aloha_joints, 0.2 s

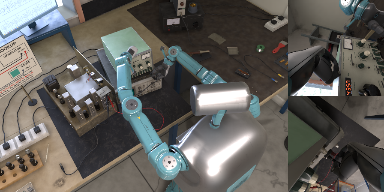R joints 68 15 -30 52 72 -93 128, 623 -96 191, 20 94 -26, -21 -22 -95, 0, tips 16 39 105, 19 56 108, 6 45 63. L joints 101 0 -89 31 113 -33 -57, 740 -24 339, 61 -10 -78, -29 89 -34, 0, tips 16 -41 105, 20 -51 108, 6 -43 69. Torso joints 360. Base. Camera -235 508 1389, 51 -32 -80, -58 -81 -5
[1.769, 0.003, -1.559, 0.540, 1.971, -0.573, -0.994, 0.00, 0.016, -0.041, 0.105, 0.020, -0.051, 0.108, 0.006, -0.043, 0.069, 1.180, 0.258, -0.528, 0.912, 1.251, -1.628, 2.231, 0.00, 0.016, 0.039, 0.105, 0.019, 0.056, 0.108, 0.006, 0.045, 0.063, 0.360, 0.000, 0.000, 0.000]

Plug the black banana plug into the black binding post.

[1.758, -0.009, -1.546, 0.515, 1.980, -0.576, -1.021, 0.00, 0.018, -0.041, 0.105, 0.020, -0.050, 0.107, 0.006, -0.043, 0.069, 1.192, 0.253, -0.529, 0.885, 1.248, -1.624, 2.215, 0.00, 0.021, 0.056, 0.095, 0.023, 0.039, 0.096, 0.006, 0.045, 0.063, 0.360, 0.000, 0.000, 0.000]
